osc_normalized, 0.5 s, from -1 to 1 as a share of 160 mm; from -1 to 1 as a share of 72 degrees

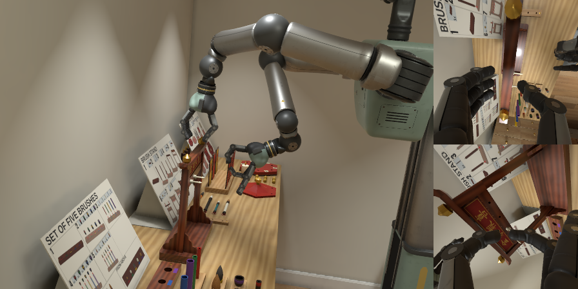R 526 -66 282, 87 16 -47, -49 40 -77, 11, tips 0 -17 128, 23 99 133, 0 12 128, -23 99 132. L 633 -21 391, 12 0 -99, -99 1 -12, 38, tips 0 29 145, 23 -27 147, 0 -27 147, -23 -27 147. Base. Camera 365 1404 743, 13 -96 -25, -98 -16 9

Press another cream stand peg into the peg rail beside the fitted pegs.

[-0.042, -0.222, -0.037, 0.020, 0.192, -0.006, 0.76, 0.000, -0.009, 0.008, 0.000, 0.020, -0.020, 0.000, 0.019, 0.012, 0.000, 0.022, -0.018, 0.002, -0.200, -0.082, 0.000, 0.000, 0.000, 0.39, 0.000, 0.000, 0.000, 0.000, 0.000, 0.000, 0.000, 0.000, 0.000, 0.000, 0.000, 0.000, 0.000, 0.002, 0.000]
